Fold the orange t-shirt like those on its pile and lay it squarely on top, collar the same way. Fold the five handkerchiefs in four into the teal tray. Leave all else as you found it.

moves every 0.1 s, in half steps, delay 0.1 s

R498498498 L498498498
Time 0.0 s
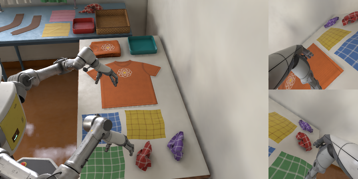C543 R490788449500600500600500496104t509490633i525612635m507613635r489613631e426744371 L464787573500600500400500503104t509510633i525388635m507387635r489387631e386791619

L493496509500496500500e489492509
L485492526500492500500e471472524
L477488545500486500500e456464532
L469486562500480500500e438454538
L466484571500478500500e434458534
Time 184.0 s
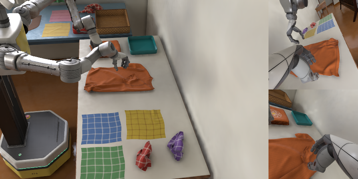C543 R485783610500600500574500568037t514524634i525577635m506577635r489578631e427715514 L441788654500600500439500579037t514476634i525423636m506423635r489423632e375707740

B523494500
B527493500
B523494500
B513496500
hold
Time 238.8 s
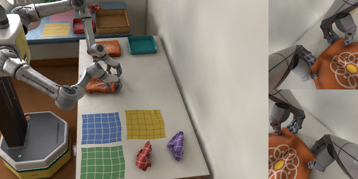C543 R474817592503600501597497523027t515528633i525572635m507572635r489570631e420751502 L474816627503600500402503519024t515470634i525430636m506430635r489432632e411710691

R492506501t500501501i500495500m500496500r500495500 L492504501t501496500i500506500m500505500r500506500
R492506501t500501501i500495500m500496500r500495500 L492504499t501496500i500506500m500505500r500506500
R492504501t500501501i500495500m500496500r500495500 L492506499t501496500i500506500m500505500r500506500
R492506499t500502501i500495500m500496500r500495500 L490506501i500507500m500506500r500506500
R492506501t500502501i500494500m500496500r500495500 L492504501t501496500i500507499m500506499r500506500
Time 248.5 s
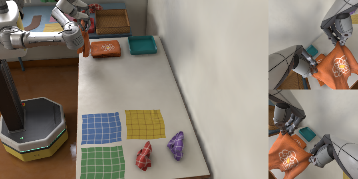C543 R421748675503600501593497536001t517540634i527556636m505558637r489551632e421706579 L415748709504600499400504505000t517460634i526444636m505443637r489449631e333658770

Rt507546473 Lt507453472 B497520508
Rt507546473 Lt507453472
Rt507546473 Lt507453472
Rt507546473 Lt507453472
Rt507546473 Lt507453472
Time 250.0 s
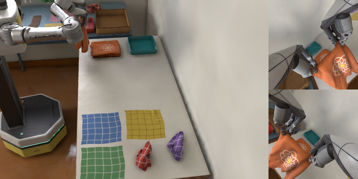C543 R416748686503600501592497539001t517540634i527556636m505558637r489551632e419706591 L409748720503600499400503502000t517460634i526444636m505443637r489449631e326658779

Rt507546473 Lt507453472
Rt507546473 Lt507453472
Rt507546473 Lt507453472
Rt507546473 Lt507453472
Rt507546473 Lt507453472
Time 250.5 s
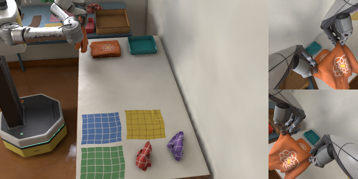C543 R416748686503600501592497539001t517540634i527556636m505558637r489551632e419706591 L409748720503600499400503502000t517460634i526444636m505443637r489449631e326658779

Rt507546473 Lt507453472
Rt507546473 Lt507453472
Rt507546473 Lt507453472
Rt507546473 Lt507453472
Rt507546473 Lt507453472
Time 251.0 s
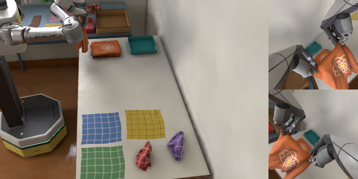C543 R416748686503600501592497539001t517540634i527556636m505558637r489551632e419706591 L409748720503600499400503502000t517460634i526444636m505443637r489449631e326658779

Rt507546473 Lt507453472
R498500498t507546473 L498500498t507453472
R498510498t507546473 L498510498t507453472
R500522500t507546473 L500522500t507453472
R504530501t507546473 L504530501t507453472
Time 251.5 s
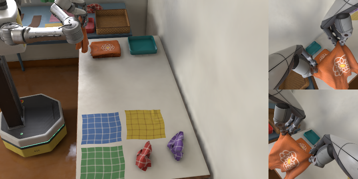C543 R416749686503600501592497539001t517540634i527556636m505558637r489551632e419707591 L409749720503600499400503502000t517460634i526444636m505443637r489449631e327659780

R510532501t507546473 L510532501t507453472
R518522502t507546473 L518524502502500500500t507453472
R529512503t507546473 L527512505t507453472
R537504506t507546473 L537504506500500500500t507453472
R545502507t507546473 L545502507t507453472e528502482
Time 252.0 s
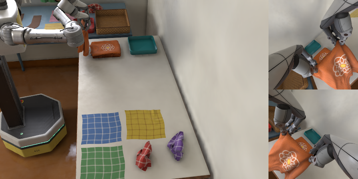C543 R422756687503600501592497539001t517540634i527556636m505558637r489551632e420713590 L415756721503600500400503502000t517460634i526444636m505443637r489449631e334664780

R547504508t507546473 L547502508t507453472e528502480
R545506507t507546473 L545504509t507453472e528508484
R541510507t507546473 L541508507t507453472e531514488
R537514506t507546473 L537514508t507453472e531516490
R535518506t507546473 L535520508t507453472
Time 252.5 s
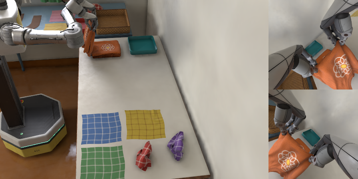C543 R433758690502600501592498539001t517540634i527556636m505558637r489551632e420715590 L427758723503600500400503502000t517460634i526444636m505443637r489449631e340665776

R535522506t507546473 L533522506t507453472
R533526506t507546473 L533526506t507453472
R533528506t507546473 L533528506t507453472
R533528506t507546473 L533528506t507453472
R531526504500500500500t507546473e503516508 L531526504500500500500t507453472
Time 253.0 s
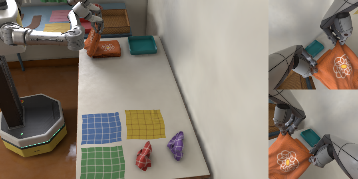C543 R443765692502600501592498539001t517540634i527556636m505558637r489551632e420720591 L437765726502600500400502502000t517460634i526444636m505443637r489449631e347671774

R531526504500500502500t507546473e503512510 L531526504500500502500t507453472
R531526504500500502500t507546473 L531526504500500502500t507453472
R531528504499500504500t507546473 L531526506500500502500t507453472
R531528506t507546473 L531526506500500504500t507453472e531534488
R531528506498500502500t507546473 L531528506500500504500t507453472
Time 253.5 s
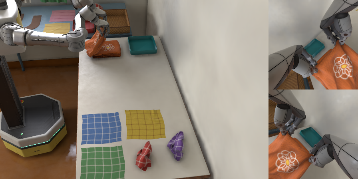C543 R452773693500600500592500539001t517540634i527556636m505558637r489551632e421723593 L446773727500600500400500502000t517460634i526444636m505444637r489449631e355677770

R531528504499500504500t507546473 L531528506500498502500t507453472
R529528505t507546473 L529530505500498502500t507453472
R529530505500500502500t507546473 L529528505500500504500t507453472
R531530504498500502500t507546473 L531528504t507453472e532534478
R531528506498500502500t507546473 L533528504500500502500t507453472e529546486
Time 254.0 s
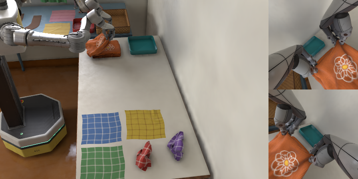C543 R461781695496600498592504539001t517540634i527556636m505558637r489551632e421728597 L455781729495600500400495502000t517460634i526445636m505444637r489449631e363684765

R531528506499500504500t507546473 L531530508500500504500t507453472e530546482
R531530506t507546473 L531530506t507453472
R529530505500500502500t507546473 L529530505502500502500t507453472
R525532503500500502500t507546473 L525530505502500504500t507453472
R518534502498500502500t507546473 L519534504t507453472
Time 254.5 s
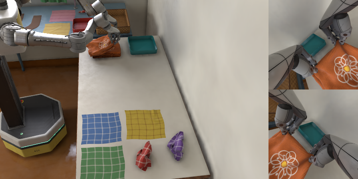C543 R471791697492600497592509539001t517540634i527556636m505557637r489551632e420733604 L465791731491600500400491502000t517460634i526445636m505444637r489449631e371696759

R514536502t507546473e497516523 L512536503500500500500t507453472
R510538503t507546473 L508538503500500500500t507453472
R508538501500500500500t507546473 L508538501t507453472
R504534500t507546473 L504536500500498500500t507453472
R502526500t507546473 L500528498t507453472
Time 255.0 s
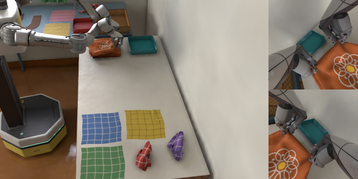C543 R475801698490599496591511539001t517540634i527556636m505557637r489551632e420737608 L468801732489599500401489502000t517460634i526445636m505444637r489449631e374703757

R498514500t507546473 L498514498t507453472
Rt507546473 Lt507453472e507508489
Rt507546473 Lt507453472
Rt507546473 Lt507453472
Rt507546473 Lt507453472
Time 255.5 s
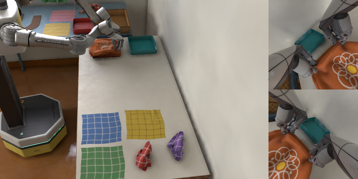C543 R475805698490599496591510539001t517540634i527556636m505557637r489551632e419739608 L469805732489599500401489502000t517460634i526445636m505444637r489449631e375706756

Rt507546473 Lt507453472
Rt506542478i492473487m500485492r500502500 Lt506457477i492526487m500516491r500498501
Rt502522491i496490495m501498496r500509500 Lt502478490i497507496m501502495r500489502
Rt498495499i500513499m501513498r500521501 Lt498506499i500487500m501482500r500482501
Rt497483500i501522500m501515499r500524500 Lt497519500i501479499m499480498r500480500
Rt497480500i500523499m500519500r500516500 Lt496522500i499477499m499482498r500487499
